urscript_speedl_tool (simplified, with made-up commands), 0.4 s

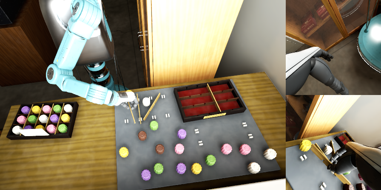R -111 742 469, 5 100 2, 92 -5 38, 0, tips 15 39 124, 21 55 125, 4 54 126. L -454 1149 1262, -32 94 -11, -89 -34 -30, 96, tips 15 12 123, 21 -106 124, 4 -106 125. Base. Camera 1642, -5 81 58, 100 6 0

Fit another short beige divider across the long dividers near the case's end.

right: speedl(in_tool([-0.056, 0.226, -0.003, 0.01, 0.00, 0.16]), a=5)
right: rq_move(255)
right: set_thumb([0.000, 0.000, 0.000])
right: set_index([0.000, 0.000, 0.000])
right: set_middle([0.000, 0.000, 0.000])
left: speedl(in_tool([0.000, 0.000, 0.000, 0.00, 0.00, 0.00]), a=5)
left: rq_move(0)
left: set_thumb([0.000, 0.000, 0.000])
left: set_index([0.000, 0.000, 0.000])
left: set_middle([0.000, 0.000, 0.000])
set_base([0.000, 0.000, 0.000])
